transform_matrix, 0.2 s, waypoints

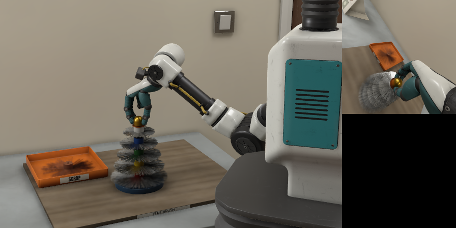R 535 -395 978, 0 0 -100, 95 -30 0, 21, tips 12 29 124, 24 64 125, 6 65 124, -10 43 56, -22 42 51. Base. Camera -97 1001 1468, 34 -89 -29, -93 -36 0
matrix: 0.303 0.953 0.000 0.535 0.953 -0.303 -0.003 -0.395 -0.003 0.001 -1.000 0.978; gripper: 0.021; thumb: 0.012 0.029 0.124; index: 0.024 0.064 0.125; middle: 0.006 0.065 0.124; ring: -0.010 0.043 0.056; little: -0.022 0.042 0.051
base: 0.000 0.000 0.000

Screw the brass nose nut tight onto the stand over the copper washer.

matrix: 0.401 0.916 -0.001 0.536 0.916 -0.401 -0.002 -0.396 -0.002 0.000 -1.000 0.979; gripper: 0.006; thumb: 0.021 0.051 0.117; index: 0.022 0.055 0.122; middle: 0.005 0.055 0.121; ring: -0.010 0.042 0.056; little: -0.021 0.041 0.051
